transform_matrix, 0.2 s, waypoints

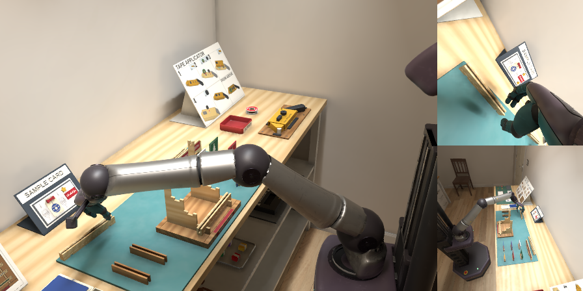R 750 92 84, -13 -45 -89, 96 -26 0, 32, tips 15 24 124, 24 70 125, 6 70 126, -10 40 66, -22 39 60. Base. Camera 160 902 796, 25 -84 -47, -96 -27 -2
matrix: 0.232 0.964 -0.127 0.750 0.855 -0.264 -0.446 0.092 -0.463 -0.005 -0.886 0.084; gripper: 0.032; thumb: 0.015 0.024 0.124; index: 0.024 0.070 0.125; middle: 0.006 0.070 0.126; ring: -0.010 0.040 0.066; little: -0.022 0.039 0.060
base: 0.000 0.000 0.000

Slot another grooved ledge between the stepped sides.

matrix: 0.233 0.965 -0.124 0.775 0.859 -0.264 -0.440 0.095 -0.457 -0.004 -0.890 0.082; gripper: 0.031
